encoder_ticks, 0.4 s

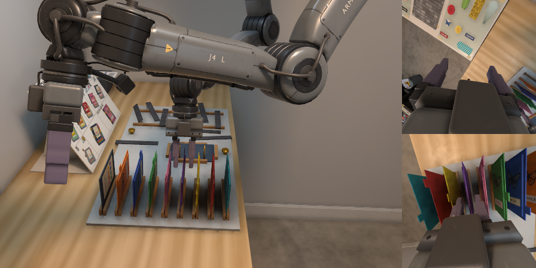R joints -18 -3 -23 97 -11 -66 -34, 314 -2 941, 15 31 -94, 90 -45 0, 29. L joints 33 9 -11 79 -28 -99 24, 635 266 1177, 25 28 -93, -12 -94 -31, 94. Torso joints 786. Base. Camera 657 779 1496, -39 -78 -48, -90 43 4
1844,2014,1791,3152,1928,1292,1664,29,2424,2149,1924,2952,1733,921,2320,94,786,0,0,2048

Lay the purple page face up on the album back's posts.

1850,2015,1791,3132,1929,1308,1664,0,2424,2149,1925,2953,1733,921,2320,94,786,0,0,2048
